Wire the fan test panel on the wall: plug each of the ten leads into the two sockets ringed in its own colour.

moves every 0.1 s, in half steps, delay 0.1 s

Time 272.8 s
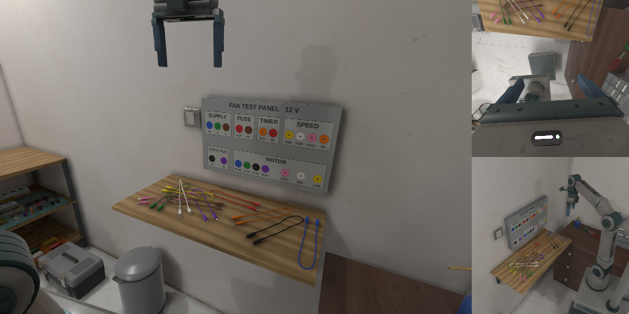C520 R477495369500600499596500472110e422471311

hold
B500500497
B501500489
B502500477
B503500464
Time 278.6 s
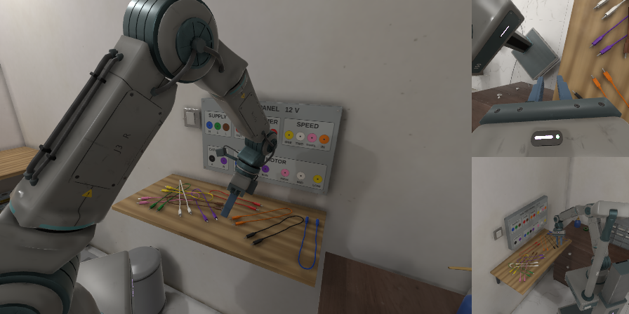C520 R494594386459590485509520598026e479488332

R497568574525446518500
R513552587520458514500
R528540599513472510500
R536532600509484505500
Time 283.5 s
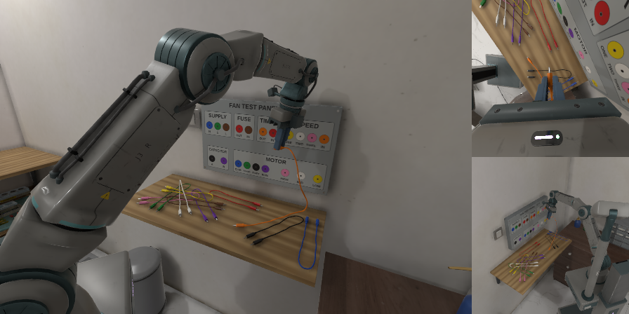C520 R539552417489598519583498556009e485496342

R594490485522592498500
R593488482527590502500
R586490484531586503500
R571490489528574505500
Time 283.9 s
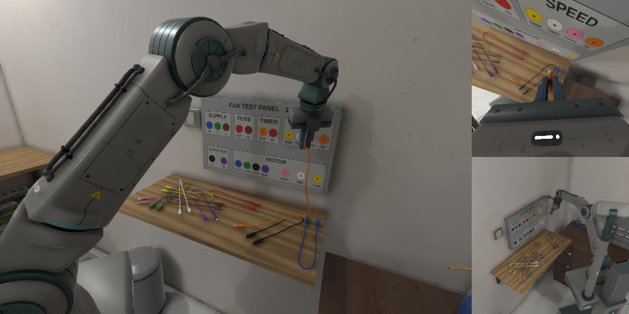C520 R558550413509593536599493492009e484494337

R555492498524558505500
R539496515516536504500
R528500528510516502500
R516500530
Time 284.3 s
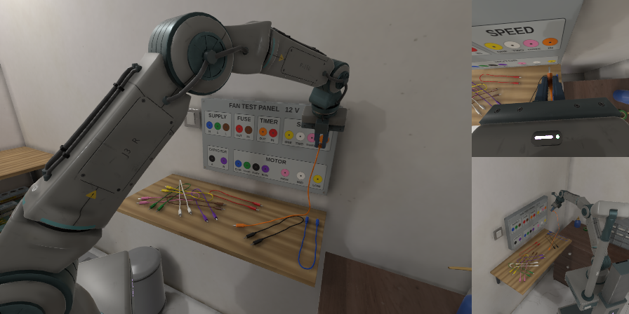C520 R568548414522587544590499457009e485493336

R511502521500502500500
R505498510
hold
hold
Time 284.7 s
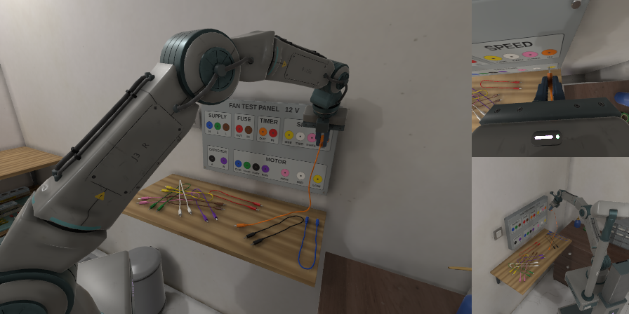C520 R571549418522587544590500455009e487497340

hold
hold
hold
R501500498
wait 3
R501498503
R504498506500498500500
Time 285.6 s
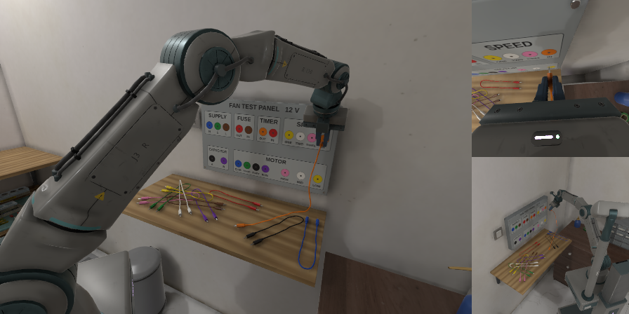C520 R571548418522587544590500456009e487497339

R508496512
R512498518
R513498522
R511500521
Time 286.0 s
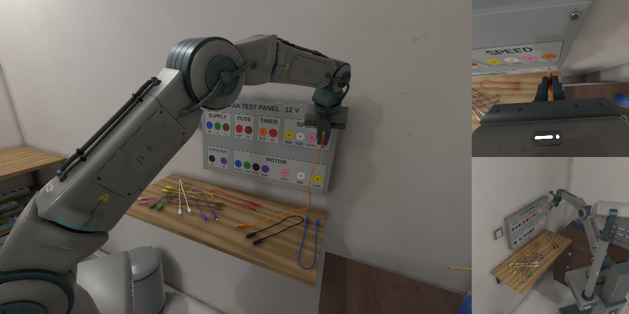C520 R572548420522587544590500456009e489499341

R509500521500500500500
R510500519
R507500516
R505500510
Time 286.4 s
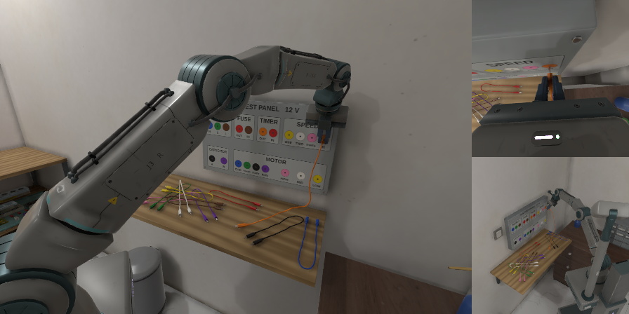C520 R574548424522587544590500456009e492505345

R503502508
hold
hold
hold
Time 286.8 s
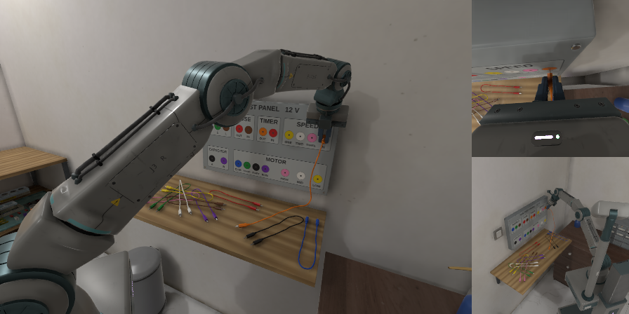C520 R575548425522587544590500456009e493506347

R503502508
hold
R505502510
R505502510
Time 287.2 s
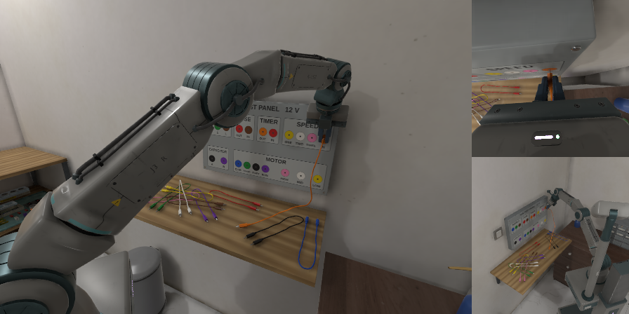C520 R575548426522587544590500456009e493507347

R506502513
R506502513
hold
hold
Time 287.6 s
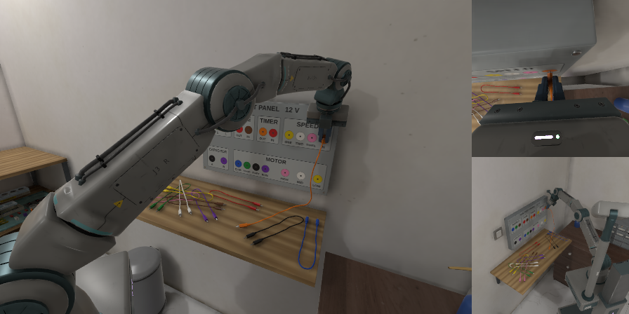C520 R575547426521588543590500457009e494509348

R503502510
R503502508
R502502505
hold
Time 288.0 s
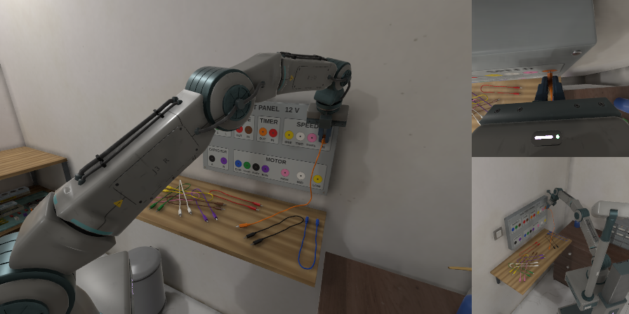C520 R575547426521587543590500456009e494508348

hold
hold
R501502503
R499502502
R498502499
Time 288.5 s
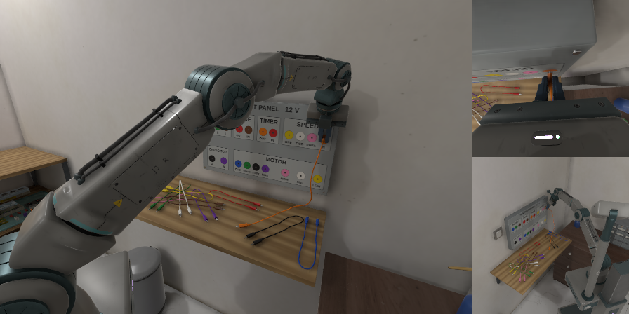C520 R575548426522587544590500456009e494508348

R497502497
R498502495
hold
hold
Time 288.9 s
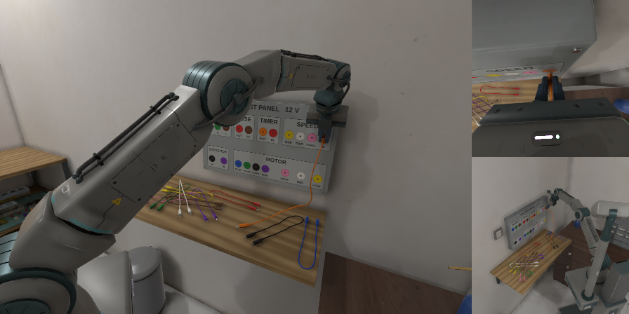C520 R575548426522587545590499456009e493506347

R498502495497500501510
R498502495497500501508
hold
hold
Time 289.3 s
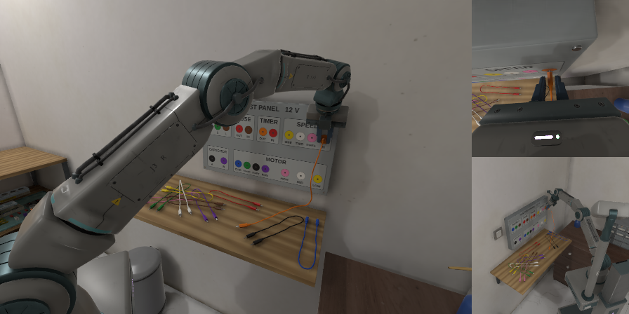C520 R575548426522587544590499456017e493506347

hold
R500498500
hold
R499498502
hold
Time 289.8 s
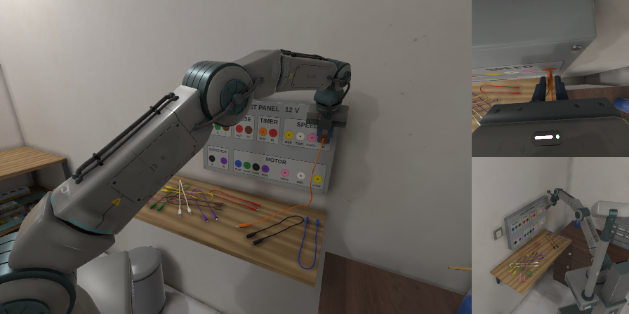C520 R575548426522587544590499456017e493506347

R500498500501498498500
R500500500501498498483
hold
hold
hold
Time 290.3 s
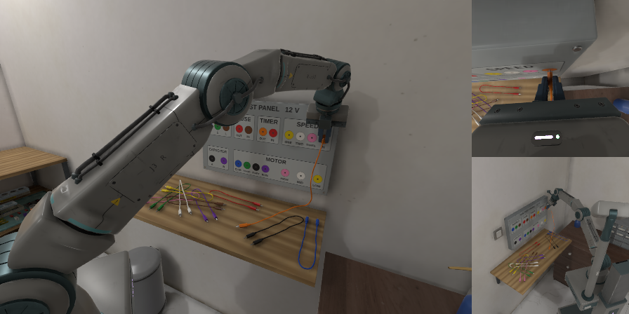C520 R575548426522587544590499457009e493506346

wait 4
R501500503
hold
R502500505
R503500508
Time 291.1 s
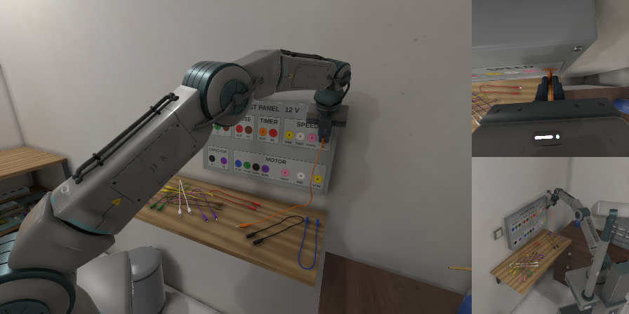C520 R575547426522587544590499457009e493506347

R503500508502500501500
hold
hold
hold
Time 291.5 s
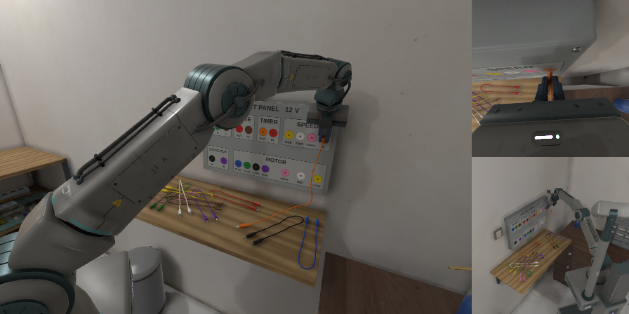C520 R575547426521587544590500457009e494507347

hold
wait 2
R505500510
R505500515
R509502521
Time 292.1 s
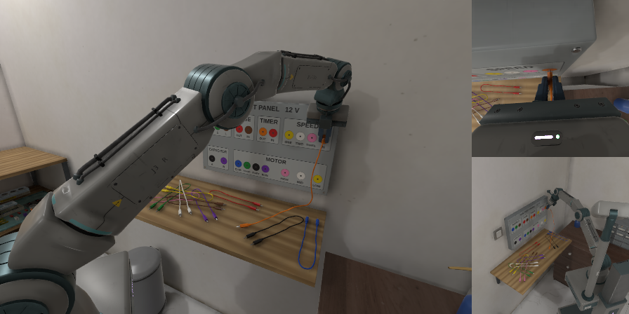C520 R575547426521587544590500457009e494508347

R511502526
R511502526
R510502523
hold
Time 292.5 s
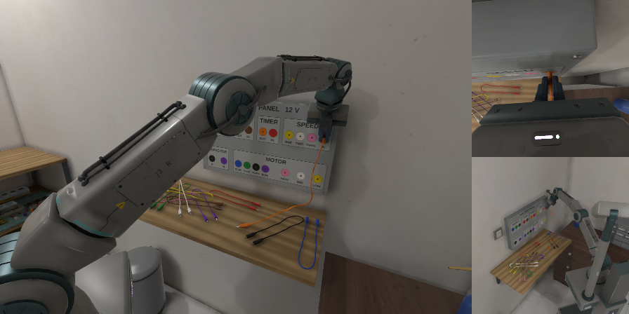C520 R576547427521588543590500457009e495511349

R510502519
R506502513
R502502505
R500502500
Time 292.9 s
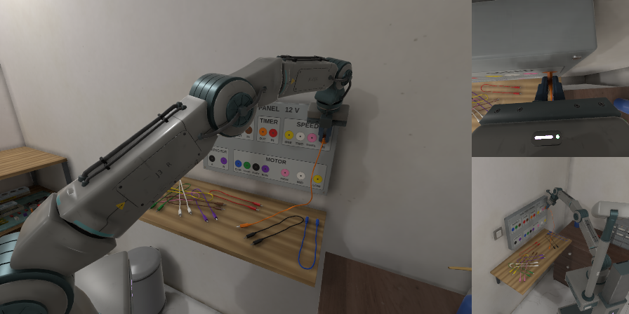C520 R576547427521588543590500457009e495511349

R497500497
R497500497
R498500495
hold
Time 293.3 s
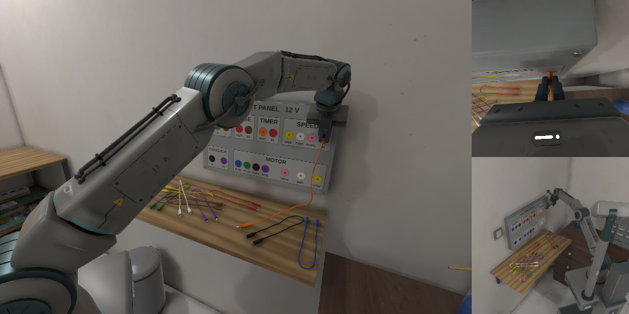C520 R576548427522587545590499457009e493507347

hold
R498500495497500501517
hold
hold
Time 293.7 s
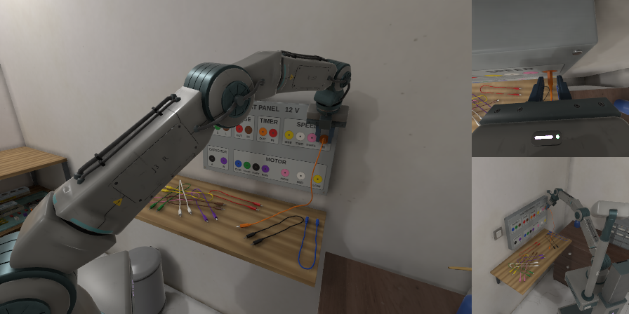C520 R575548426522587544590499457026e493507347

hold
R498498495
R491492484
R479486460500498500500
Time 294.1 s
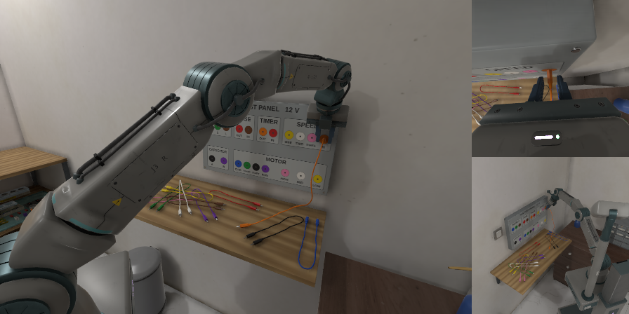C520 R575547425522587544590499457026e493507347

R460482431498494499500e450424446
R440496410494482500500
R421524405486462499500
R406562416479440498500
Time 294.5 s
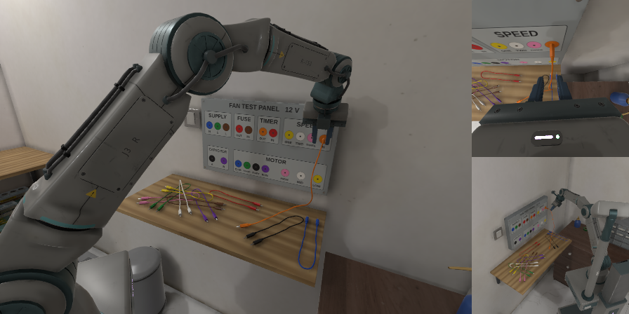C520 R565546411518588544594498465026e485493337

R393590433477424499500
R391604460478414502500
R400610491481410504500
R412614515486410508500
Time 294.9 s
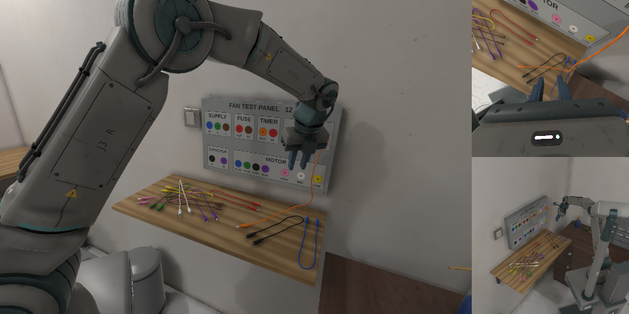C520 R544564399497594534598496520026e479486327

R416614523490410509500
R420610523498410512500
R420608523502410516500
R426606520508412518500
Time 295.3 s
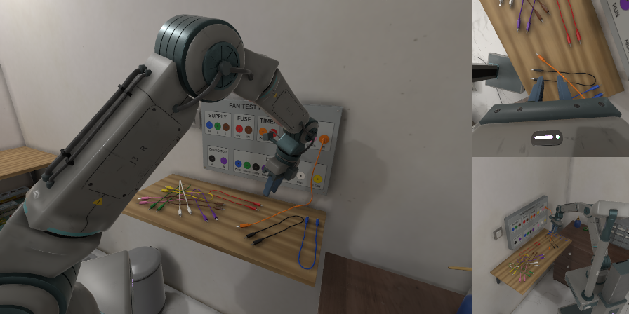C520 R527588404472594519566504575026e488494332

R427602521514414520500
R440588517514424520500
R455570510512442518500
R474548505510462513500
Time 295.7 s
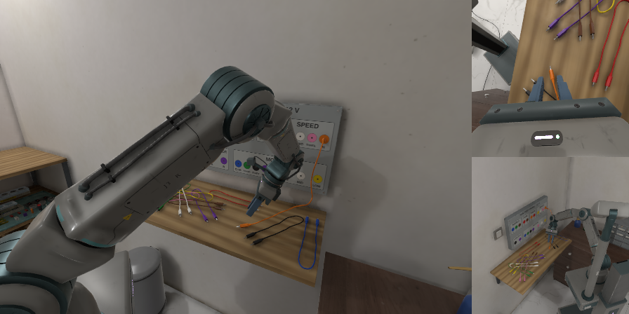C520 R513607408452588503513503599026e501510340

R489530502506482507500
R497516501
R499508502
R498502499500500500500
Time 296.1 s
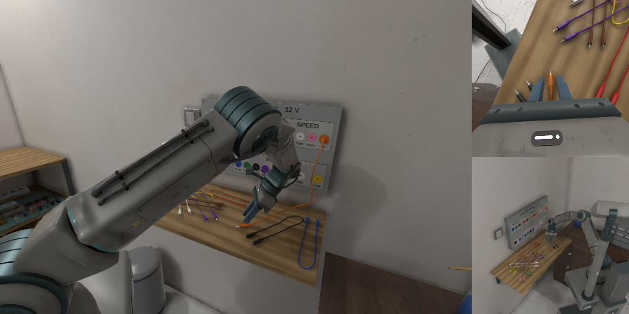C520 R511613408448585501501500600026e505518342

hold
hold
hold
R503504499501502487500
R504510500499502474500
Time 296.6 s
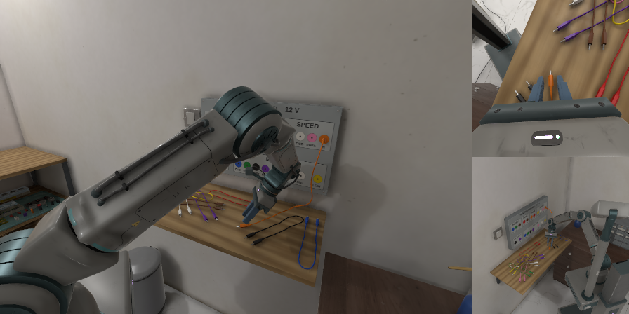C520 R511614408448586501501500600026e505518342

R504518501499504465500
R504528501499504463500
R504532500500504472500
R502528501499502487500
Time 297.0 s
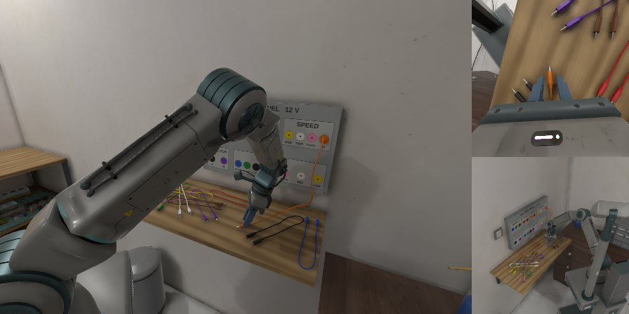C520 R512618408470595501503500600026e499511344

R500522500
R500512500
hold
R501504498500500500474
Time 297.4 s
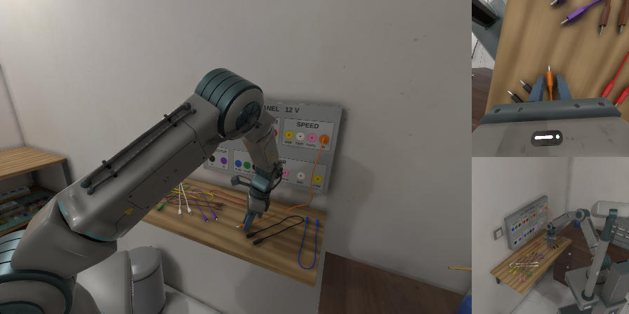C520 R512622408473596501504500600026e498511346

hold
hold
hold
hold
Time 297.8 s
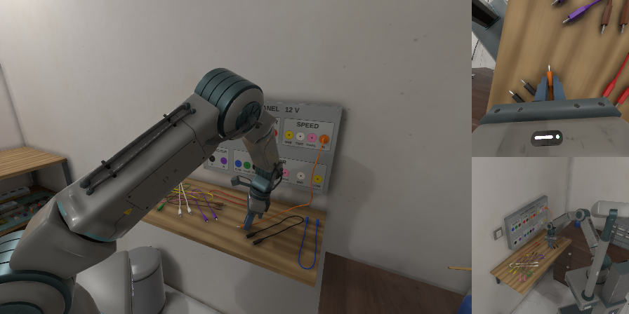C520 R512622408473596500504501600010e498511346

hold
R499494504
R499482504
R500466500e485480494
R501456498501502498500
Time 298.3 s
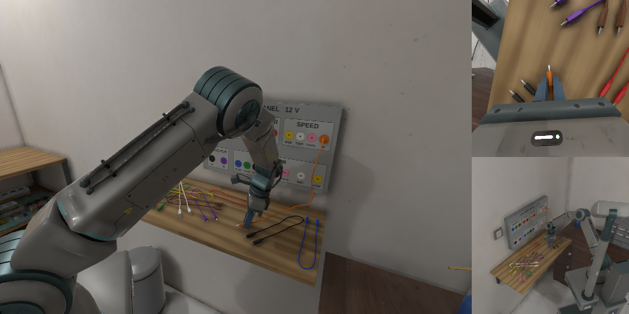C520 R512619408473596501504500600010e497510346

R500456504501512498500
R499456513500526496500
R504444523501550492500
R506426534502570488500
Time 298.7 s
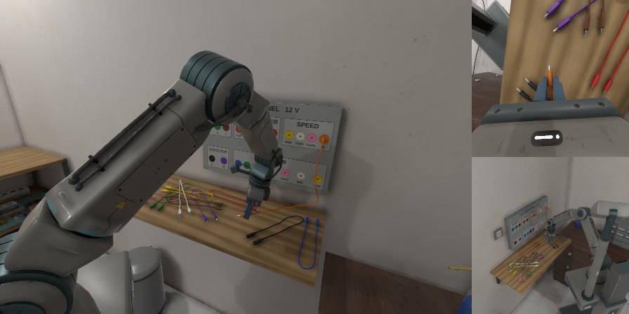C520 R512610410476597504517500599010e493504344

R507408542504584489500
R509398549507590492500
R511394549510590495500
R510394547513590499500
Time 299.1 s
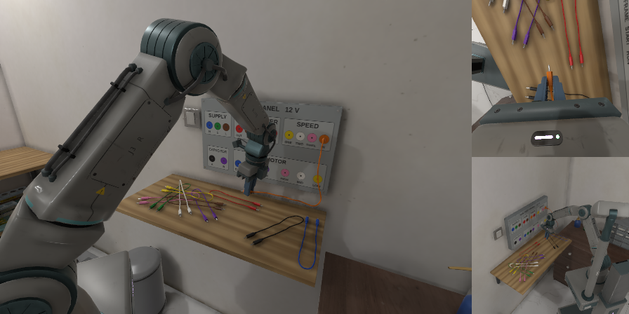C520 R514591419491598519570493571010e480493343

R512392547519590501500
R512392546522590504500
R513392544525588508500
R512398541528586511500
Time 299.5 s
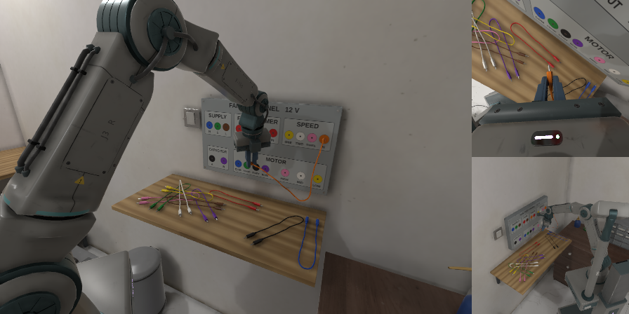C520 R517569428507594533598488513010e467485341

R511412537530578512500
R513430533526564510500
R517458534518542509500
R517480539510522506500
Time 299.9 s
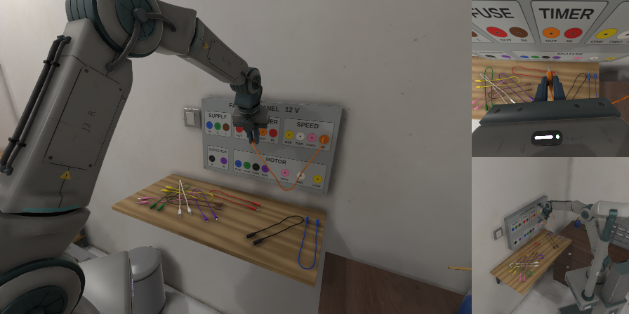C520 R519551436520587544592498462010e459482340

R515496534
R510498523
R505500508
hold
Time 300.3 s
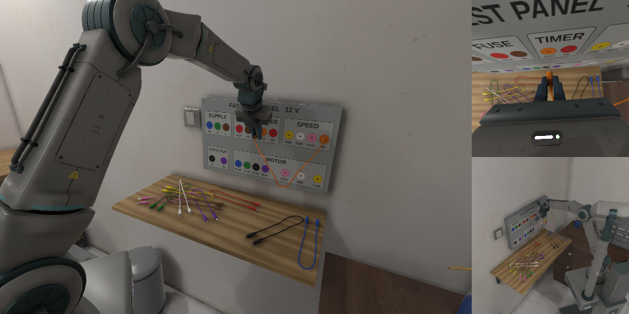C520 R522550442521587545590500456010e460484344

hold
hold
hold
R503498503498502499500
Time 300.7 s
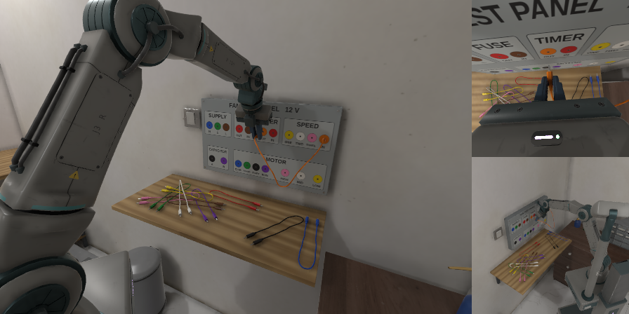C520 R522550442521587545590500456010e461484344

R504496506
R506494511497502501500
R508496514497502503500
R510498519
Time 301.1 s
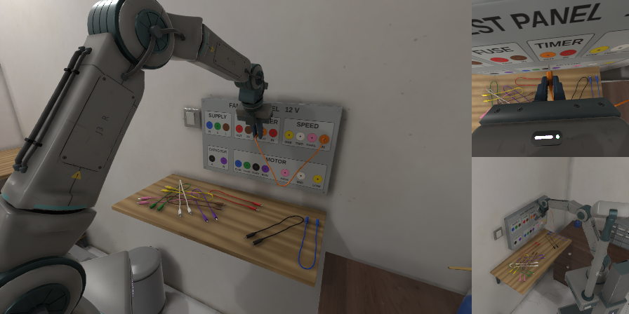C520 R523549443522587544589500455010e461485346

R509500521
R509500521
R510498519
R510500519
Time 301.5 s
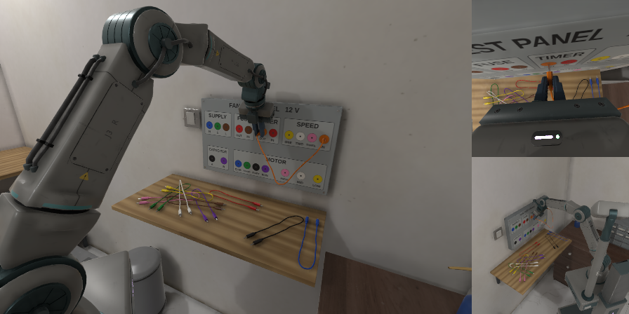C520 R525549448521588543589500455010e463488350

R512500520
R512500524
R512500524
R514502525
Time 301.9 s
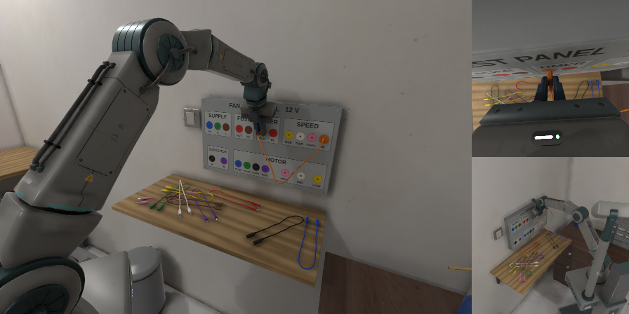C520 R526549451521588542589500455010e465491354

R512502524
hold
R511502521
R508502514
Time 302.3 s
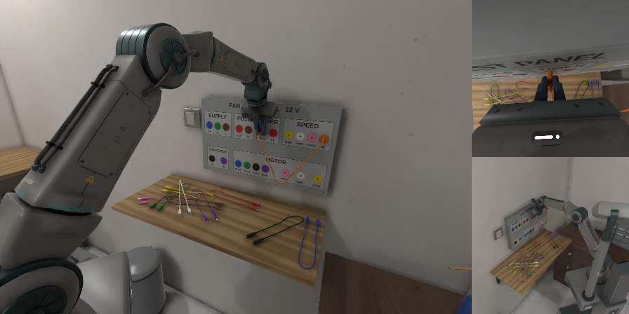C520 R526549451520589541589500455010e466493355

R504502506
R502502501
R501500498
R499500497
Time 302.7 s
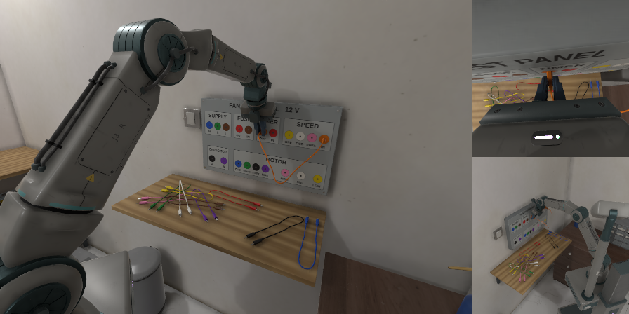C520 R526549451521588543589500455010e465491353

hold
R501500496
hold
R501500496500500500516
hold
